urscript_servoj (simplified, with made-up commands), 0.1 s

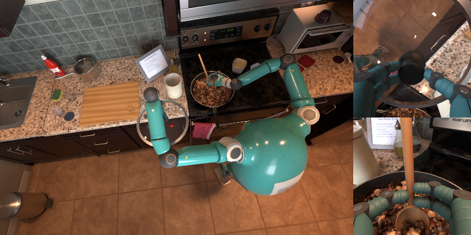R joints 123 43 -101 109 -151 53 11, 604 71 102, 80 40 -45, 45 -89 1, 4, tips 0 -13 129, 12 9 131, -12 9 130. L joints 155 108 -109 90 -72 116 35, 377 500 242, -1 -1 -100, 93 37 -1, 33, tips 0 26 145, 12 -24 146, -12 -24 146. Torso joints 437. Base. Camera -84 507 1124, 43 -9 -90, -37 -93 -8
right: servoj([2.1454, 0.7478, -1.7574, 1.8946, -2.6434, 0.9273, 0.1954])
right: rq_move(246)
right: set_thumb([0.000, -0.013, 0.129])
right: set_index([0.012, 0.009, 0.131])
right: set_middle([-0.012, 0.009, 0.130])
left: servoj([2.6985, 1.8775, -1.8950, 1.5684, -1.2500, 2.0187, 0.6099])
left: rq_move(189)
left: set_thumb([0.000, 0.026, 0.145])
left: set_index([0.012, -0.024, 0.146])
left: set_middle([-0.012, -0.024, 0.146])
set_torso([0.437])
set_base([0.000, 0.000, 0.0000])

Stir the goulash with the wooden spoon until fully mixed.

right: servoj([2.2113, 0.8314, -1.7267, 2.0727, -2.5813, 0.9890, 0.1875])
right: rq_move(255)
right: set_thumb([0.000, 0.004, 0.117])
right: set_index([0.012, -0.006, 0.121])
right: set_middle([-0.012, -0.006, 0.120])
left: servoj([2.7006, 1.8752, -1.8925, 1.5662, -1.2494, 2.0238, 0.6111])
left: rq_move(219)
left: set_thumb([0.000, -0.004, 0.133])
left: set_index([0.012, 0.000, 0.137])
left: set_middle([-0.012, 0.000, 0.136])
set_base([0.000, 0.000, -0.0001])
